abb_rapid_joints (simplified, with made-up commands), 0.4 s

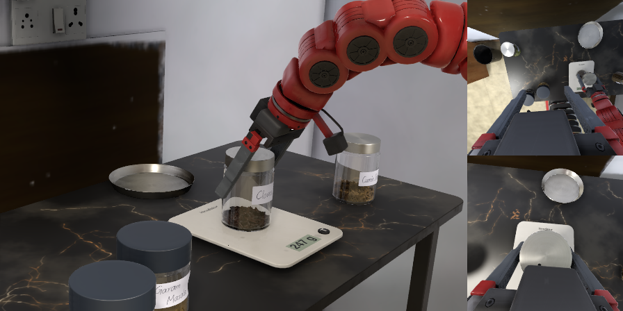R joints -40 3 24 22 29 -25 40, 628 -73 826, 50 0 -86, 0 -100 0, 80. L joints 33 35 -21 3 11 -37 12, 696 172 1147, 0 0 -100, 0 -100 0, 80. Torso joints 784. Camera 39 737 1180, 57 -76 -30, -79 -61 6
T_ROB_R: MoveAbsJ [-39.6,3.1,24.4,22.4,29.4,-25.2,40.3], v10, fine, tool0;
T_ROB_R: g_MoveTo 80.0;
T_ROB_L: MoveAbsJ [32.8,35.1,-21.1,2.6,11.1,-37.2,12.5], v10, fine, tool0;
T_ROB_L: g_MoveTo 80.0;
Set_torso [783.5];

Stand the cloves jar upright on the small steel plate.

T_ROB_R: MoveAbsJ [-37.4,2.5,24.9,24.1,30.2,-26.3,42.2], v30, fine, tool0;
T_ROB_L: MoveAbsJ [32.9,35.1,-21.1,2.7,11.1,-37.2,12.5], v10, fine, tool0;
